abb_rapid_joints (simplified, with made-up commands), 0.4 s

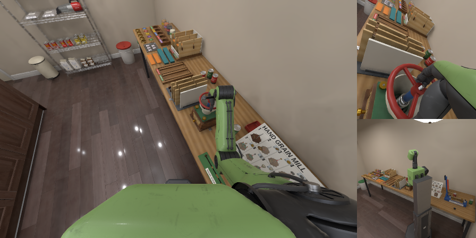R joints 23 5 100 -85 4, 588 -198 234, 0 -3 -100, 100 -9 0, 77, tips 16 0 125, 24 92 125, 7 93 125, -10 43 56. Torso joints 922. Base. Head 0 58. Camera 119 -1 803, 53 0 -85, 0 -100 0
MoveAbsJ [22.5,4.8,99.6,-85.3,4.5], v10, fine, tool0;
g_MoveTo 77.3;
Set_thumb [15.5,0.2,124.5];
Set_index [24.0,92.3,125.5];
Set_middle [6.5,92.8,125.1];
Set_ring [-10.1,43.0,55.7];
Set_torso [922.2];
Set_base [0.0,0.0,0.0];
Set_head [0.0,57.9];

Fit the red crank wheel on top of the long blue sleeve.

MoveAbsJ [22.2,4.7,99.4,-84.5,4.5], v20, fine, tool0;
g_MoveTo 64.0;
Set_thumb [14.9,3.7,124.5];
Set_index [23.9,90.8,125.5];
Set_middle [6.5,91.3,125.1];
Set_ring [-10.0,43.0,55.6];
